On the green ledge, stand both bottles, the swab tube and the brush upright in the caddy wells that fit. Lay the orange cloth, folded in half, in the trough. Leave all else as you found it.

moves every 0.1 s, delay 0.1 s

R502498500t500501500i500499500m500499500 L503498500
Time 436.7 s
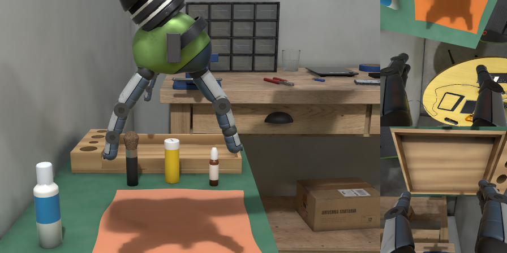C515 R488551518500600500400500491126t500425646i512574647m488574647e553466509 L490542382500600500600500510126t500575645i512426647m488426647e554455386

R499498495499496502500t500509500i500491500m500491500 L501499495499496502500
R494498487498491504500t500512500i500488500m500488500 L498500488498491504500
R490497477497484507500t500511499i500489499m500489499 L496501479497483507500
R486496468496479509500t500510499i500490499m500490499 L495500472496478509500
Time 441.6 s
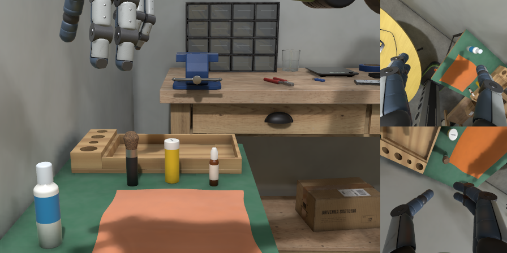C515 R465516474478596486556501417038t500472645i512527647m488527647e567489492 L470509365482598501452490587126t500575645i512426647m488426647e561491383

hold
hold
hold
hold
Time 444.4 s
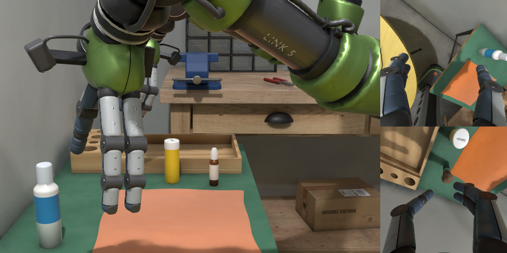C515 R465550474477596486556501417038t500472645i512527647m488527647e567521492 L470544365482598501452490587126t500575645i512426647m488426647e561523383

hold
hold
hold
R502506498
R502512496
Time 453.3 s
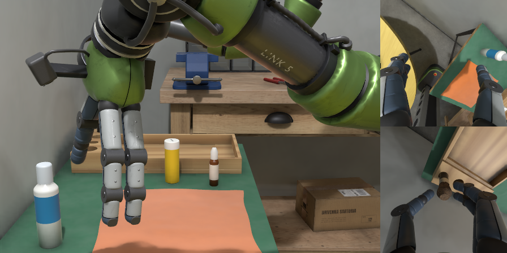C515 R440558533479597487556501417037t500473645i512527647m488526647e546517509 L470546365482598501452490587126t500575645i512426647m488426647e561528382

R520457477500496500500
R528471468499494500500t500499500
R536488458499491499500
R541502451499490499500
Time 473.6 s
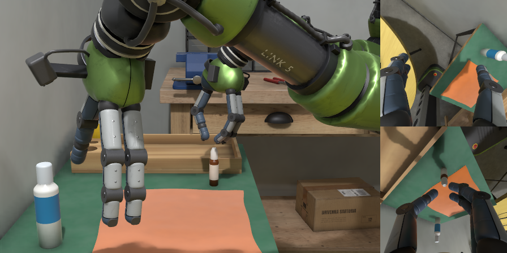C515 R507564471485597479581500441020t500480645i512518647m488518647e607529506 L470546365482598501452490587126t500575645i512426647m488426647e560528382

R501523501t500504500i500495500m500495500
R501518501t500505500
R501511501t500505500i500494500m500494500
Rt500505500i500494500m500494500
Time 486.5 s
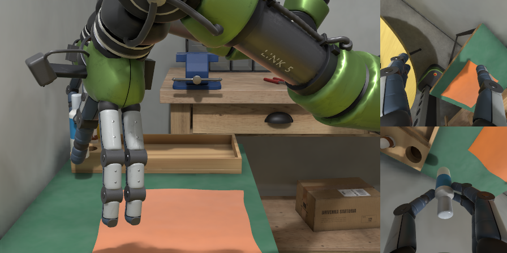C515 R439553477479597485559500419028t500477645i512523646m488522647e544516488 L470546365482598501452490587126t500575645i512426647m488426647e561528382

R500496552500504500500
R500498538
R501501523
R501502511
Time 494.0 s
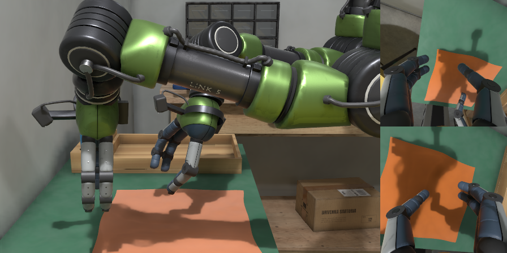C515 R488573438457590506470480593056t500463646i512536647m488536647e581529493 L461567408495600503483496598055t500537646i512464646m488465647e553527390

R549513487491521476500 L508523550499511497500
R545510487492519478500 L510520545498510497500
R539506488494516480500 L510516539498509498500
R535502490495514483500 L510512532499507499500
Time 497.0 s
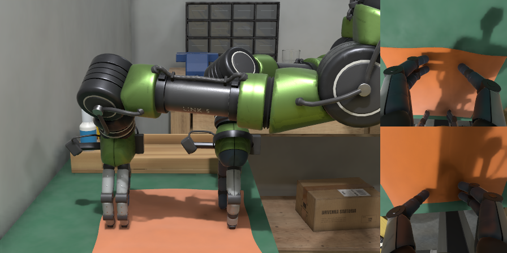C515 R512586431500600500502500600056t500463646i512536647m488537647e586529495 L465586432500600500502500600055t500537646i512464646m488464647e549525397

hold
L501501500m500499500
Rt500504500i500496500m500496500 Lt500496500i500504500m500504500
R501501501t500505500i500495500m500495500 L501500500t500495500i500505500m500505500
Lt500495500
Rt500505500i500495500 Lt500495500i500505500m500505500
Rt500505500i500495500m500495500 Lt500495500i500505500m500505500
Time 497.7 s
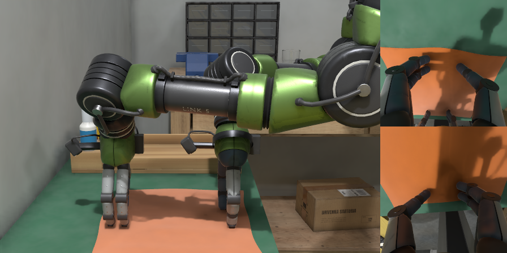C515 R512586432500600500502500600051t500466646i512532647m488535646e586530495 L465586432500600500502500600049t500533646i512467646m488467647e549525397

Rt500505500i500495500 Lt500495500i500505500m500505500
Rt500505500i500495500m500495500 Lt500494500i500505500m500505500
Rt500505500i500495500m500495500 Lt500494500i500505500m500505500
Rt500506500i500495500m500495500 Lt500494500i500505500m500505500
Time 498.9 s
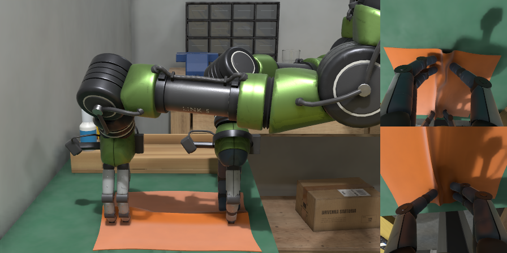C515 R512586432500600500502500600025t500481645i512520647m488525647e586530495 L465586432500600500502500600023t500520645i512479647m488482647e549525397

Rt500505500i500494500m500494500 Li500507499m500507499
Rt500506500i500498499m500494500 Li500506499m500507499
Rt500506500m500494500 L501501501i500505500m500502499
Rt500505500m500494500 Li500504500
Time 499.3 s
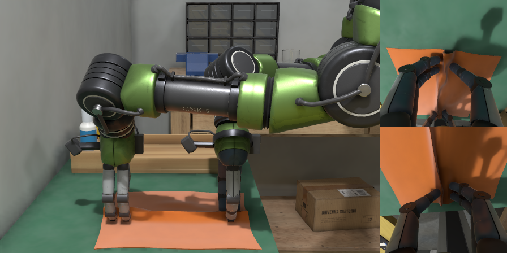C515 R512586432500600500502500600015t500486646i512519647m488519647e586530495 L465586432500600500502500600017t500520645i512486646m488485647e549525397

Rt500505500m500493500 Li500504500
Rt500505500m500498499 Li500505500
Rt500505500
Rt500506500 Lt500499500i500502499m500501500
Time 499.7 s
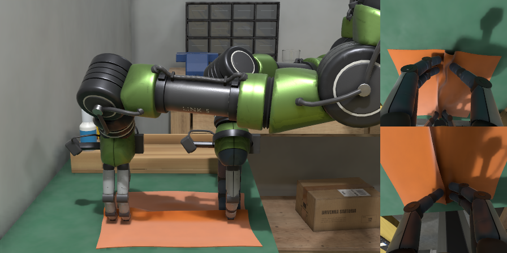C515 R512586432500600500502500600009t500492646i512518647m488518647e586529495 L465586432500600500502500600016t500520645i512488647m488486646e549525397

Rt500506500 Lt500495499i500505498m500504499
Rt500503498i500497499m500496499 Lt500492498i500507497m500506498
Rt500506496i500494498m500493498 Lt500496500i500505500m500504500
Rt500509495i500491498m500491498 Lt500498501m500503501
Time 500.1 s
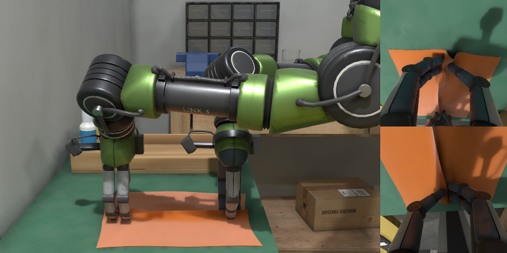C515 R512586431500600500502500600004t500496646i512517646m488517647e586530495 L465586432500600500502500600007t500515644i512492646m488490645e549525396

Rm500492498 Lt500498501i500500501m500502501
Rt500507497 Lt500497500i500499500m500504500
Lt500496500m500505500
Lt500496500i500499500m500505500
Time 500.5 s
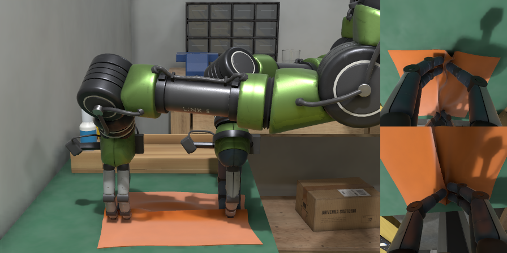C515 R512586432500600500502500600000t500498644i512515646m488514646e586530495 L465586432500600500502500600003t500513645i512492646m488492646e550525397

Lt500496500m500502500
Lt500496500m500500499
Lt500495500
Lt500495500
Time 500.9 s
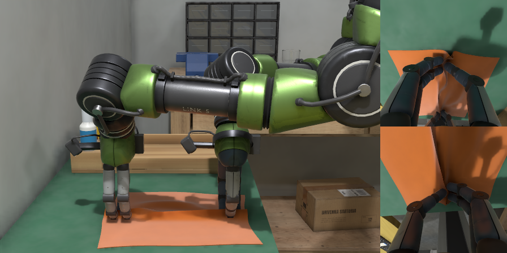C515 R512586432500600500502500600000t500498644i512514646m488514646e586530495 L465586432500600500502500600000t500509646i512491647m488493647e549525397

Ri500495498 Lt500499500
Lt500496498i500504499m500504499
Lt500493497i500507498m500507498
Lt500491496i500508497m500508497
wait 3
R502501500i500494498m500494498 L501500499t500491496i500507497m500508497
R502500500t500507496 L501499499
hold
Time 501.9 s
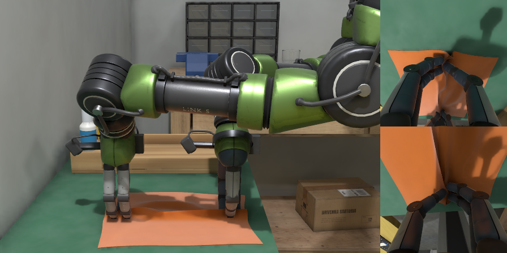C515 R512586432500600500502500600000t500498644i512514646m488514646e586530495 L465586432500600500502500600000t500507645i512492646m488493647e549525397

R501499500 L501498500
hold
hold
R502499500t500506497 L500498500
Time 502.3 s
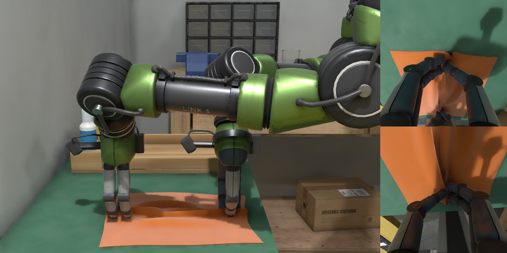C515 R512586432500600500502500600000t500499644i512514646m488514646e586530495 L465585432500600500502500600000t500507645i512492646m488494646e550526396

hold
R502498500 L500498500
R501498500 L501497500
R501496500 L501496500
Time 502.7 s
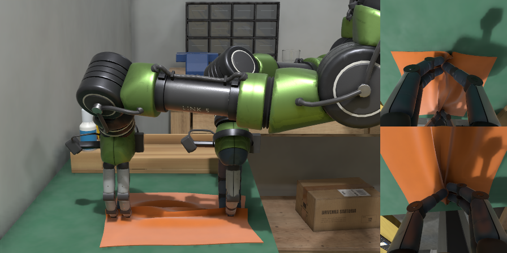C515 R512585431500600500502500600000t500499644i512514646m488514646e586530495 L465585432500600500502500600000t500507645i512492646m488494646e550525396

R501495500 L501494500
R501492500 L500492500
R501490500 L500490500
R501487500 L500487500
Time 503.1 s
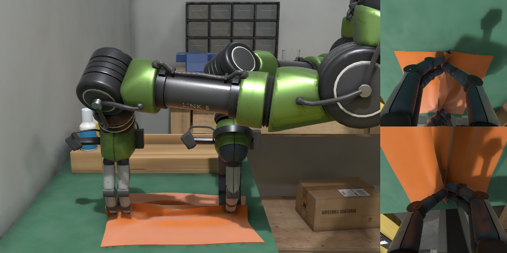C515 R512583431500600500502500600000t500499643i512514646m488514646e586530495 L465583432500600500502500600000t500507645i512492646m488494646e550526396

R501485500 L501484500
R501484501 L501484500
R502487501 L501486501
R501491500
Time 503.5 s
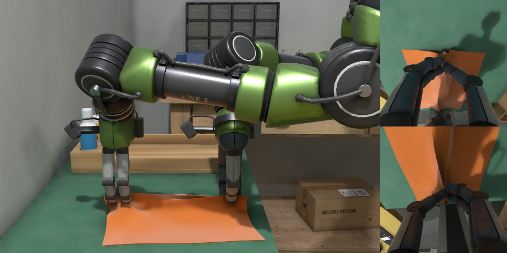C515 R512578432500600500502500600000t500499643i512514646m488514646e586530495 L465578432500600500502500600000t500507645i512492646m488494646e550526396

hold
R501498500
L500499500t500491496
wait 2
R502491502500500502500 L501491502500500502500
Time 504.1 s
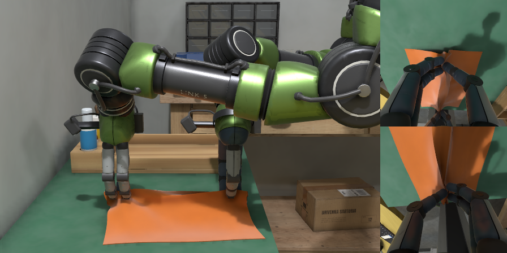C515 R512577432500600500502500600000t500499643i512514646m488514646e585529495 L465577432500600500502500600000t500507645i512492646m488494646e550525397

R502482504500500505500 L502481505500500505500
R502468507500500509500 L502468510500500509500
R503459513500500512500 L503459516500500512500
R503456524500500513500 L502457527500500513500
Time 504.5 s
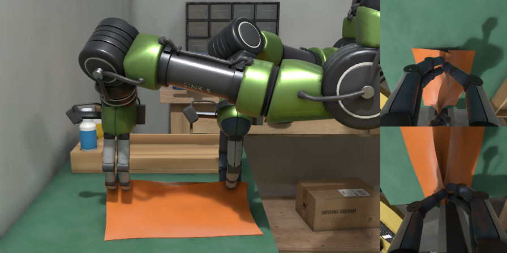C515 R512572433495600500502500600000t500499643i512514646m488514646e587530496 L465572434495600500502500600000t500507645i512492646m488494646e552526397

R501461535500500512500 L501460538500500512500
R499472547501500510500 L499472549500500510500
R498483555501500508500 L498482556500500508500
R497490560501500507500 L497490561501500507500
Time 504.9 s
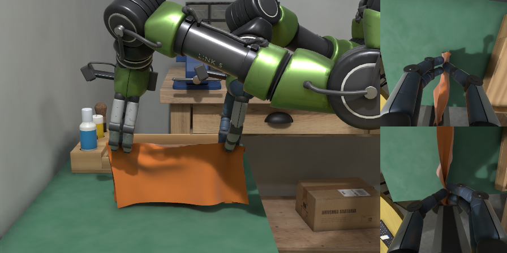C515 R512558443481598500502501600000t500499643i512514646m488514646e595530501 L465558445481598500502501600000t500507645i512492646m488494646e554526399

R497494562501500506500 L497493562501500507500
R498495562501500506500 L497495562501500507500
R498496561501500506500 L497495561501500507500
R498497560501500506500 L497496559501500506500
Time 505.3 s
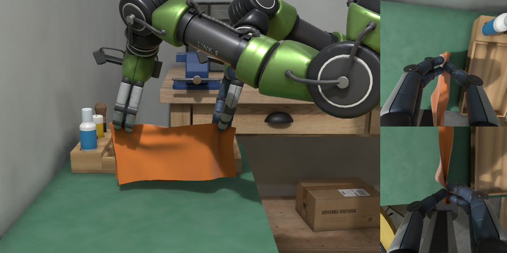C515 R510555464473596500502501600000t500499643i512514646m488514646e605529503 L463555466473596500502501600000t500507645i512492646m488494646e550524407

R498500558501500506500 L497499557501500507500
R499504550501500507500 L498504549501500508500
R501510542501500509500 L500509542501500509500
R502515535501500510500 L502513534501500510500
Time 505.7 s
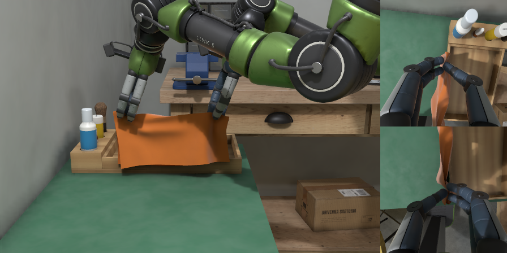C515 R509555484466594500501501600000t500499643i512514646m488514646e611528499 L462555486466594500501500600000t500507645i512492646m488494646e547521415

R503519532501500510500 L503517531501500511500
R503521530 L502520529
R503522529 L501521529
R501523529 L500521529
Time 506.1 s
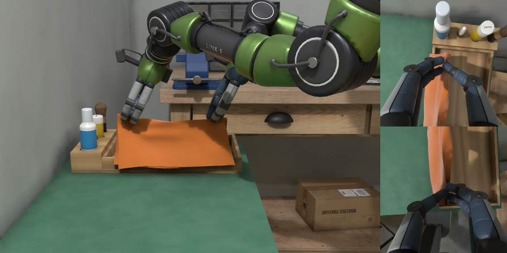C515 R509560496456590500501500600000t500500643i512511645m488514646e617527494 L462561498456590500501500600000t500507645i512492646m488494646e548520420

R501523529 L501521529
R501523528 L501522527
R502522527 L502522526
R502521524 L501521523
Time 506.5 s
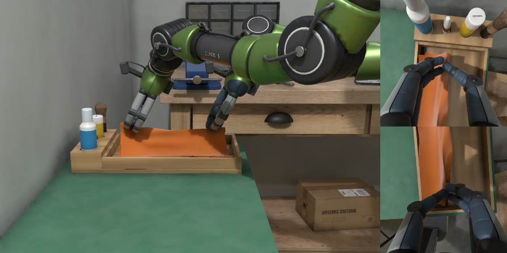C515 R509569506455589500501500600000t500500643i512511645m488514646e614527491 L462568508455589500501500600000t500507645i512492646m488494646e545517426

R502520522 L501520521
R502520519 L501520519
R501520518 L501520518
R501519516 L501519516
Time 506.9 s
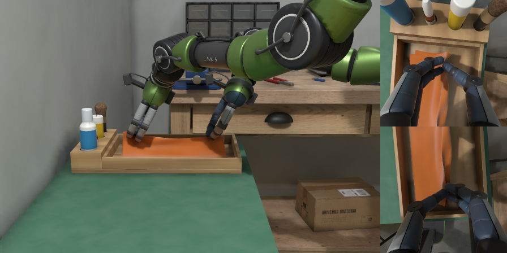C515 R510576514455589500501500600000t500500643i512511645m488514646e611528490 L462576516455589500501500600000t500507645i512492646m488494646e542512433

R502517513 L501516513
R502511509 L501510508
hold
hold
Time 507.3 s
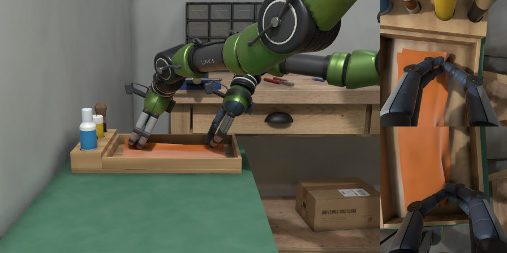C515 R510582519455589500501500600000t500500643i512511645m488514646e608528490 L462582522455589501501500600000t500507645i512492646m488494646e539507439

R501500499 L501501499500500500500
hold
hold
R501500500t500503499i500499500m500495499 L501502500t500493496i500505498m500505498
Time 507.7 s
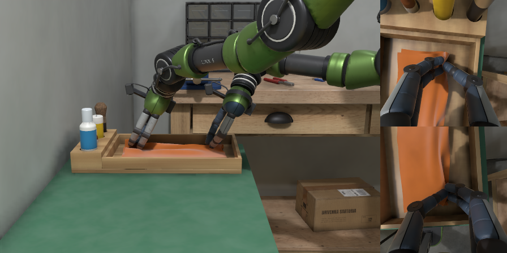C515 R510582520455589501501500600000t500500643i512510645m488514646e607528490 L462582522455589501501500600000t500507645i512492646m488494646e539506439

R501500502t500493501i500504501m500500499 L501501501t500502498i500498499m500497499
R501500504t500482502i500509501m500506500 L501501503t500512500i500490500m500488500
R501498505t500479502i500510502m500508501 L501499504t500515501i500487501m500485501
R501492504500500501500t500484501m500509501 L501492505m500485501
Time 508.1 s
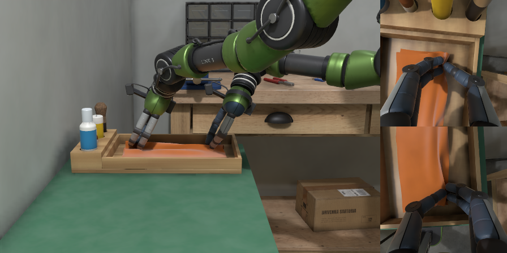C515 R510583521455589501501500600003t500493644i512514645m488513645e607528490 L462582523455589500501500600002t500510644i512490646m488491645e538506440

R501485504t500494501i500502501m500506502 L501485504t500504500i500496500m500491501
R501478503t500491500i500508500m500510500 L501478503t500508500i500491500m500488501
R500474502500502500500t500484500i500516500m500516500 L501473501t500515500i500484500m500485500
R500466499498505499500t500483500i500517500m500515500 L501466498t500517500i500483500m500485500
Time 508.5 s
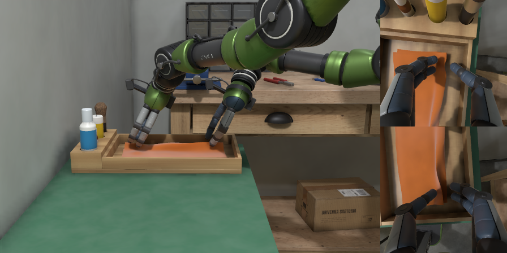C515 R510579522454589500501500600028t500477646i512521647m488523647e607528490 L462578525455589501501500600027t500522645i512479647m488476647e539505441

R499458496496508498500t500489500 L500458494500500499500m500491500
R500451494494511498500 L499450491500500498500
R499448492494512498500 L499448489500500497500
R500456493495510498500 L499456489
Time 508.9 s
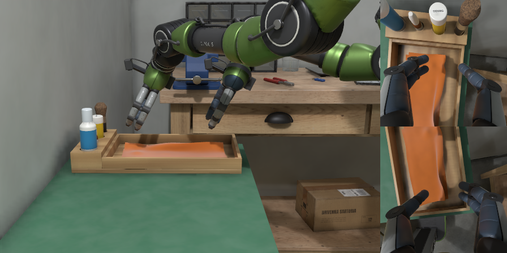C515 R510565522456590501509504599059t500461646i512537647m488537647e606528491 L462565524456590501501500600058t500539645i512463647m488463647e540508438

R500467494496508499500 L500467491
R500482497 L500481495
R500491498
L501497499
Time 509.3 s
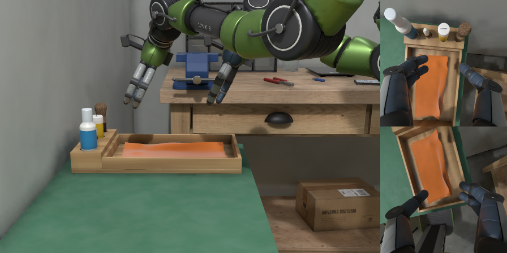C515 R509553520458591501520509598060t500461646i512538647m488538647e606529491 L462553521457590501501500600059t500539645i512462647m488463647e540509436

hold
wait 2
R501500499
hold
R501501498 L501499498
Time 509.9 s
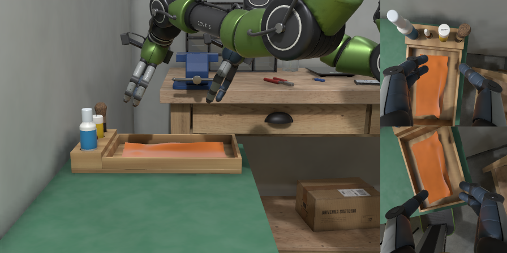C515 R509552520458591501520509598060t500461646i512538647m488538647e605529491 L462552521457590501501500600059t500539645i512462647m488463647e540509436

hold
hold
hold
hold
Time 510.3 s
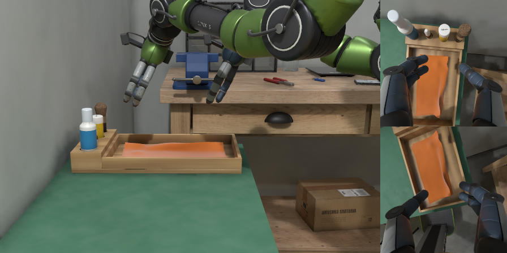C515 R509553520458591501520509598060t500461646i512538647m488538647e606529491 L462552520457590501501500600059t500539645i512462647m488463647e540509436

hold
hold
hold
hold
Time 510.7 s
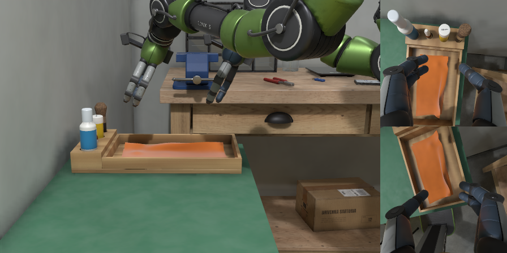C515 R509553520458591500520509598060t500461646i512538647m488538647e606529491 L462552520457590501501500600059t500539645i512462647m488463647e540509436

hold
hold
hold
hold
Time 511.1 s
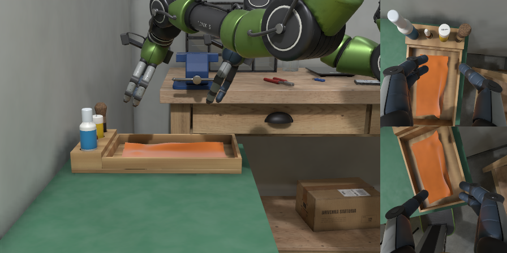C515 R509553520458591500520509598060t500461646i512538647m488538647e606529491 L462552520457590501501500600059t500539645i512462647m488463647e540509436

done
